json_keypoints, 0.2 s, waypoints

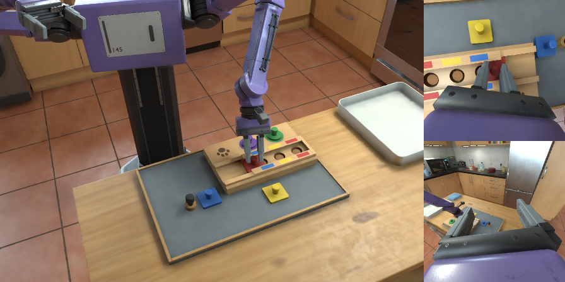R 435 -124 480, 74 66 -15, 67 -72 18, 94. L 542 331 74, 48 -2 -88, -4 -100 0, 26. Camera 1353 145 901, -74 6 -67, 12 99 -4
{"right": {"points": [346.2, -203.0, 498.0, 396.5, -83.4, 469.6, 473.3, -165.0, 490.6]}, "left": {"points": [484.2, 333.3, 178.9, 540.7, 307.7, 73.6, 542.5, 354.1, 73.6]}}

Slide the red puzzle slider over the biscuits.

{"right": {"points": [346.1, -202.3, 498.0, 396.5, -82.7, 469.5, 473.2, -164.4, 490.5]}, "left": {"points": [446.6, 465.9, 178.7, 502.9, 440.9, 73.1, 504.6, 487.3, 73.2]}}
